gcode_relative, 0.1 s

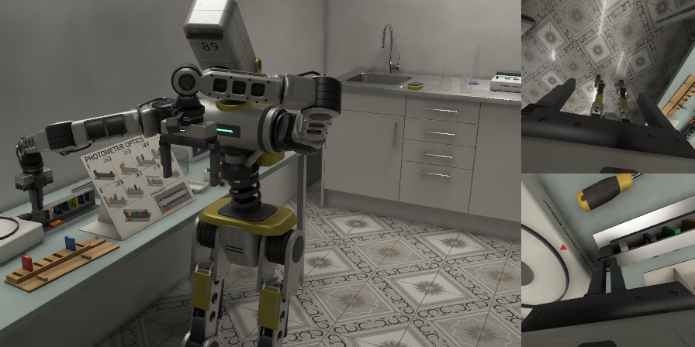R 151 -694 891, 0 -1 -100, -99 15 0, 9. L 449 126 1216, 0 0 -100, 0 -100 0, 110. Base. Camera 1479 832 1639, -84 -44 -32, -46 89 0

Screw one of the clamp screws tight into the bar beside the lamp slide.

T1 G91 G1 X0.0 Y0.0 Z0.0 A0.0 B0.0 C0.0 S0.0
